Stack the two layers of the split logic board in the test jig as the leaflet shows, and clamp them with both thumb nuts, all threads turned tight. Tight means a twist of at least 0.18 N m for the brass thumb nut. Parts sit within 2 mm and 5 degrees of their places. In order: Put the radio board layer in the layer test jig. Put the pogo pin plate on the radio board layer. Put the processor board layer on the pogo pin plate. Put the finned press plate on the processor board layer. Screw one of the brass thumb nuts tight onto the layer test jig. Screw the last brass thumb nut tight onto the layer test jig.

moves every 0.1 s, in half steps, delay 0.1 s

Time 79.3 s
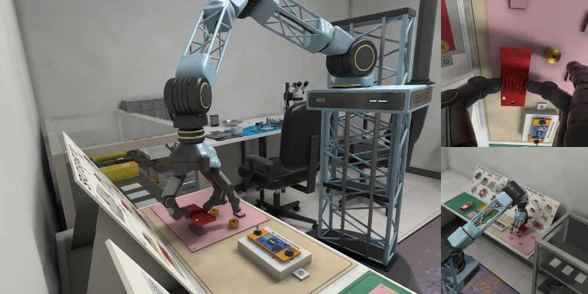C514 R479579404499600500584501554037t500468658i530595676m500528661r470595676e519437486

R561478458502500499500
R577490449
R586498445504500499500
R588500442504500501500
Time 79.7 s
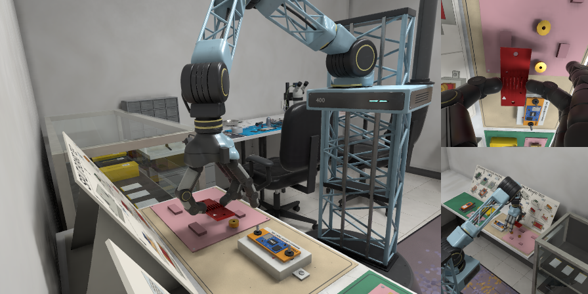C514 R492574396500600501584500554037t500468658i530595676m500528661r470595676e524432480

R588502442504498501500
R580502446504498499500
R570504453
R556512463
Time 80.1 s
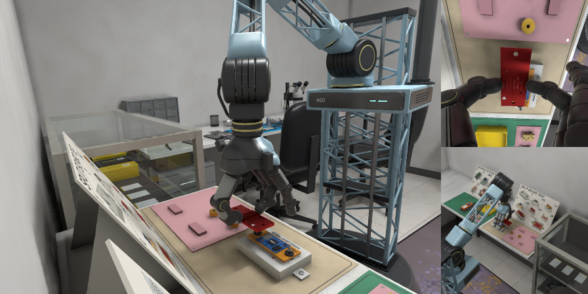C514 R510574384499600504583498555037t500468658i530595676m500529661r470595676e532431468

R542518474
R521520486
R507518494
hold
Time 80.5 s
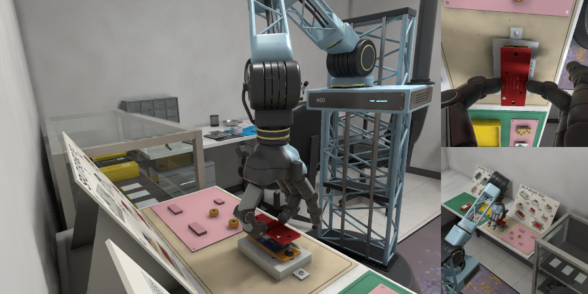C514 R520577377499600505584498555037t500468658i530595676m500529661r470595676e535432462

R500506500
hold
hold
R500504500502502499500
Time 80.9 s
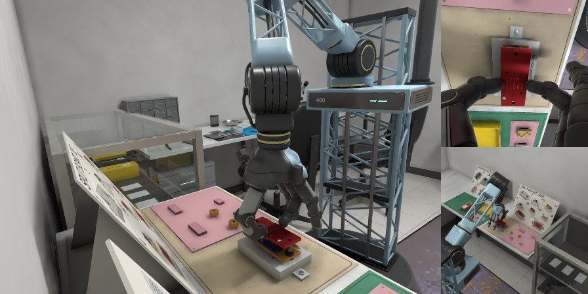C514 R520578377500600504584498555037t500468658i530595676m500529661r470595676e535433461

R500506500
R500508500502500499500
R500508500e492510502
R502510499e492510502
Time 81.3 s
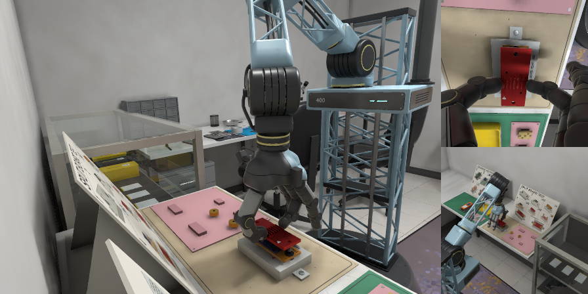C514 R520579377500600506584497554037t500468658i530595676m500529661r470595676e535434461

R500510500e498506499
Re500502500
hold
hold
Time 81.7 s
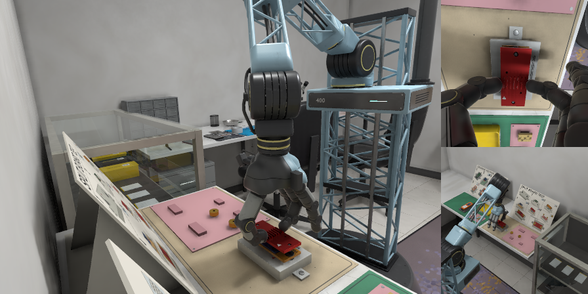C514 R520580377500600506584497554037t500468658i530595676m500529661r470595676e534436461

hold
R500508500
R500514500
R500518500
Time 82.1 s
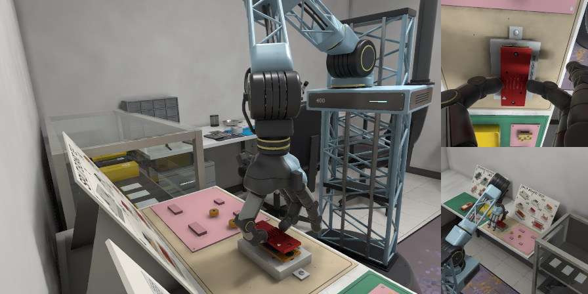C514 R520581377500600506584497554037t500468658i530595676m500529661r470595676e534436461

R500516500
R500510500
hold
hold
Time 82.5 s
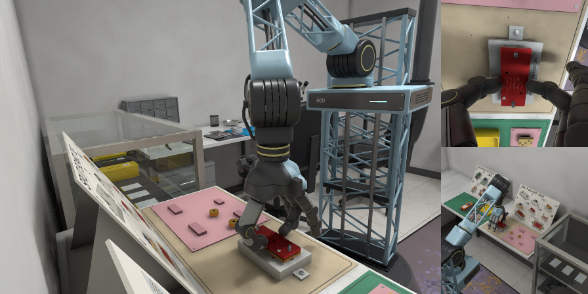C514 R520583377500600506584497554037t500468659i530595676m500529661r470595676e533438460

Rt500504499m500494498
Rt500500501m500499500
Rt500499500m500501500
hold
Rt500498500m500502500
Rt500497500i500510495m500504500r500510495
Rt500496499i500519490m500505499r500519490
Rt500497499i500519488r500520488
Ri500514490m500502499r500514490
Rr500510492
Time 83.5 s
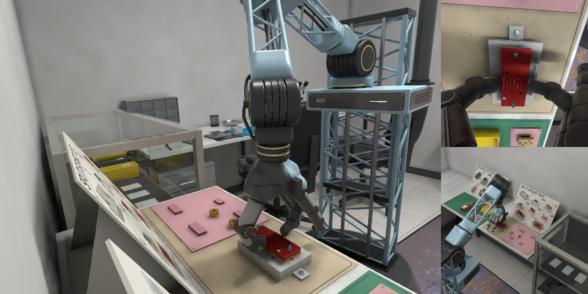C514 R520583378500600506584497554046t500464658i530613667m500534660r470613667e533438460

R500498500i500507494r500511491
R500492500
R500478500t500502500i500512490m500497500
R499464502t500504500i500511491m500495500
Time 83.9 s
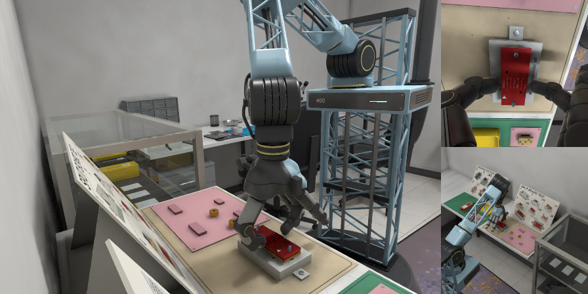C514 R520582377500600506584497554047t500464658i530614666m500534660r470623658e533437460

R490460515
R475468536499502498500t500503500m500497500
R460484557499506498500t500502500r500499500
R448494573498510501500t500504499i500498502m500496499r500497502
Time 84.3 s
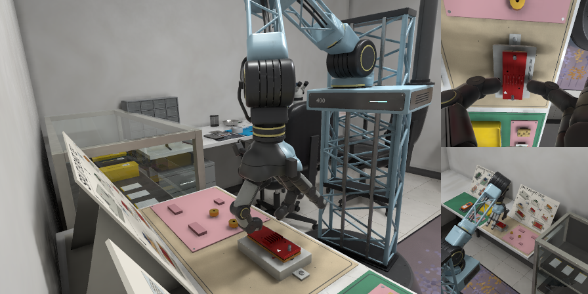C514 R517574381500600506584497554039t500467658i530624658m500530660r470625657e533431466

R442502583496512501500t500501500i500500499m500499500r500500499
R439502586496514499500r500502499
R437502588498514499500i500502498m500501501
R437502588498514501500i500503497
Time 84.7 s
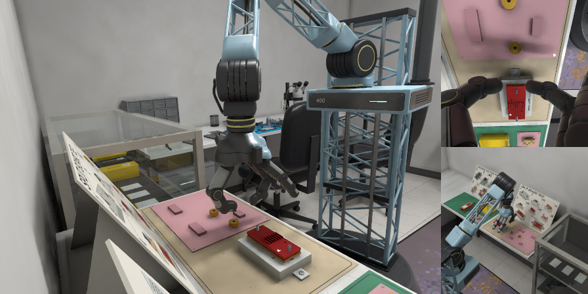C514 R505573398500600503589498546035t500469658i530621660m500528660r470624657e529426479

R442506583498512501500i500503497m500501500
R447516577498510501500i500505496
R457528562498508501500
R472538539498506501500
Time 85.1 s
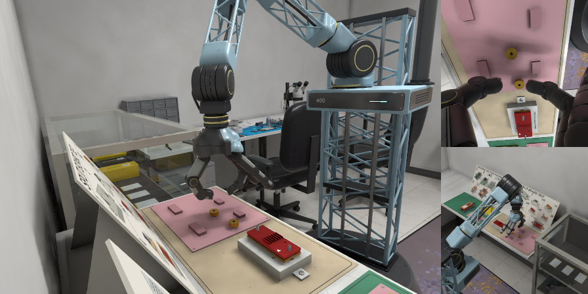C514 R492575417500600501592499538037t500469658i530620661m500529660r470625657e525424492

R486540518
R493530506
R498518501
hold
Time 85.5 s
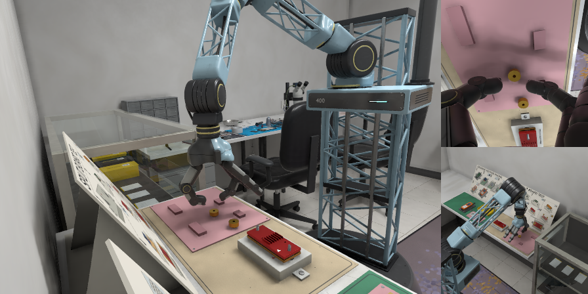C514 R488582422500600500593500536037t500469658i530623658m500529660r470625657e521428494

hold
hold
R501508498
R503516495
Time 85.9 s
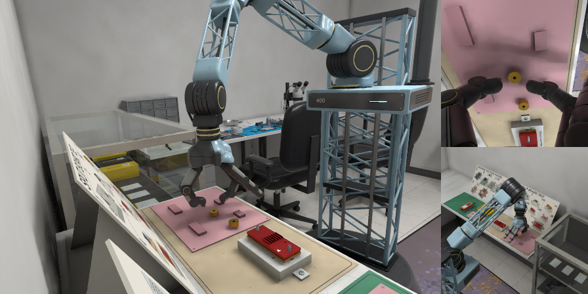C514 R488583423500600500593500536037t500469658i530623658m500529660r470625657e521428494

R502526493
R502532493
R501530498
R502522499
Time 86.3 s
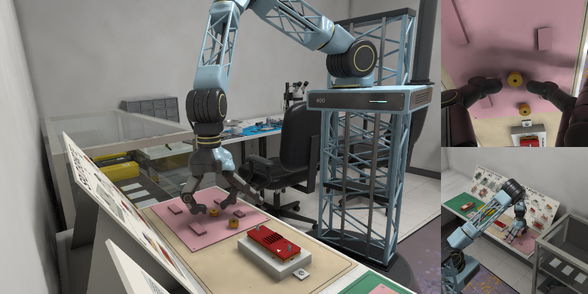C514 R488588421500600500593500536037t500469658i530623658m500529660r470625657e520431491

R502514499
hold
R500506500
Rt500502500i500501499m500498500
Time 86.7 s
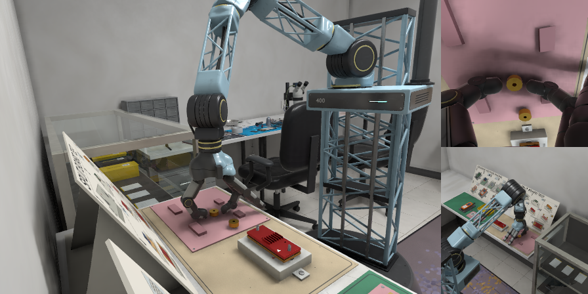C514 R488591421500600500593500536037t500469658i530623658m500529660r470625657e519433490

Rt500505500m500495500
Rt500505500
Rt500504500i500502498m500495500
Rt500503500m500495500
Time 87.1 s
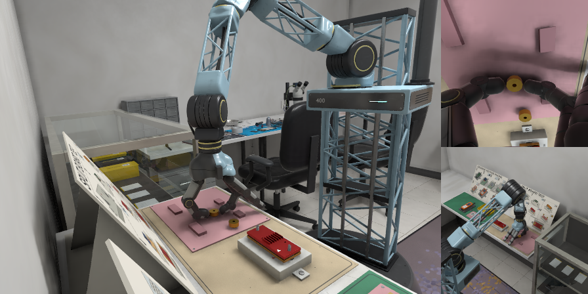C514 R488591422500600500593500536029t500473658i530622659m500524660r470625657e519433490

Rt500503500m500495500
Rt500503500m500495500
Rt500499500m500499500
R499502498t500501498i500502498m500497498r500499501
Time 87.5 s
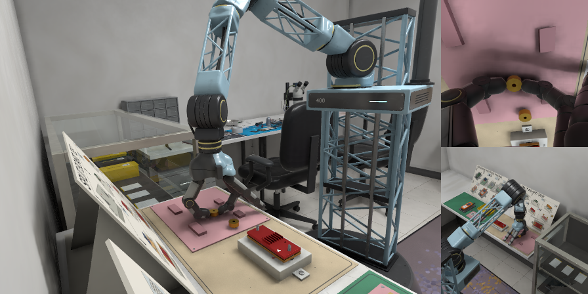C514 R488591422500600500593500536022t500475658i530622660m500520660r470625657e519433490

Rt500503497i500498501m500493496r500495504
Rt500505497i500494505m500491495r500492507
R500496500i500493506m500492496r500493506
R500490500t500506498i500494504m500491497r500492506
